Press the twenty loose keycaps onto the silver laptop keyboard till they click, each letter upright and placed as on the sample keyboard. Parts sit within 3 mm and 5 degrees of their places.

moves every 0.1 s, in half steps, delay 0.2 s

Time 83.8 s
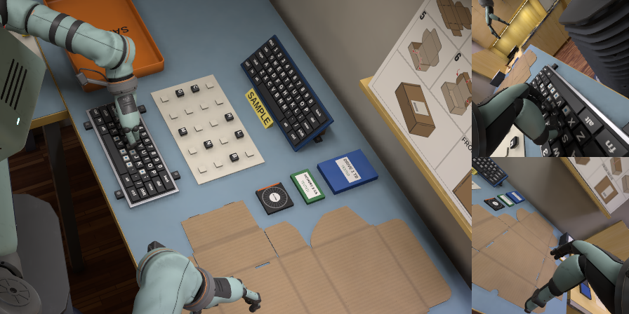C553 R514797393500600500596500526081t513490603i518589604m503590605e471758315 L464844515500600500457500590006t514474590i515449592m505463558e388796562

Lt500499500i500501499
Lt499500500i500499500
Lt500501500
Lt500502500i500498500
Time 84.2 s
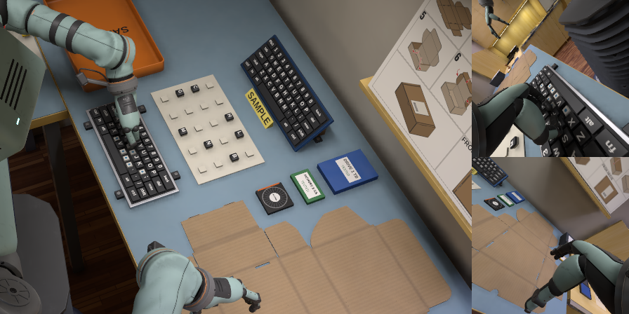C553 R515797393500600500596500526081t513490603i518589604m503590605e471758315 L464844515500600500457500590006t514474590i515449592m505463558e388796562

Lt500504501i500497500
L498498500t499505501i499497500
hold
Lt499504501
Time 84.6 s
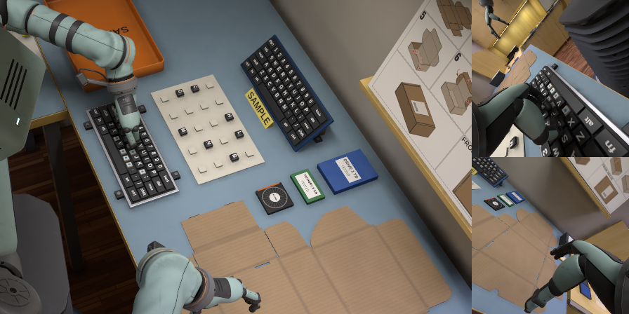C553 R515797393500600500596500526081t513490603i518589604m503590605e471758315 L464844515500600500457500590008t514475589i515447592m505463558e388796562

L500490502i500499500
L501478504
L516472525t501499500i500498500m500500502
L538472551t501498500m500500503
